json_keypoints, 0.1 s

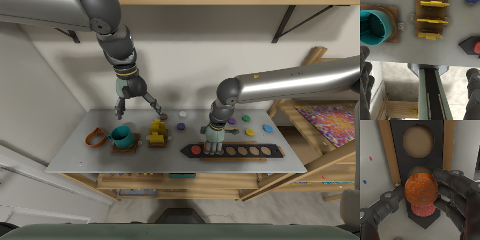R 437 -141 60, 0 0 -100, -100 0 0, 43, tips 0 -29 145, 23 26 146, 0 32 147, -23 26 146. L 462 151 255, 0 0 -100, 0 -100 0, 126, tips 0 76 145, 23 -74 147, 0 -74 147, -23 -74 147. Base. Camera 134 0 568, 68 0 -74, 0 -100 0
{"right": {"points": [436.9, -141.3, 180.2, 468.1, -140.8, 60.1, 405.1, -141.0, 60.3], "thumb": [0.0, -29.2, 144.6], "index": [23.0, 25.6, 145.6], "middle": [0.0, 31.5, 146.7], "ring": [-23.0, 25.8, 146.0]}, "left": {"points": [462.3, 150.9, 375.4, 462.1, 77.8, 255.4, 462.0, 223.9, 255.3], "thumb": [0.0, 75.7, 144.9], "index": [23.0, -74.0, 146.6], "middle": [0.0, -74.0, 146.6], "ring": [-23.0, -74.0, 146.6]}, "base": [0.0, 0.0, 0.000]}

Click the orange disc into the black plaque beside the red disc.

{"right": {"points": [437.3, -141.3, 179.4, 460.5, -140.9, 59.3, 412.9, -141.0, 59.5], "thumb": [0.0, -20.5, 142.6], "index": [23.0, 24.0, 145.9], "middle": [0.0, 22.4, 144.6], "ring": [-23.0, 23.5, 145.1]}, "left": {"points": [462.0, 150.7, 375.5, 461.8, 77.7, 255.5, 461.7, 223.8, 255.5]}, "base": [0.1, 0.0, 0.000]}
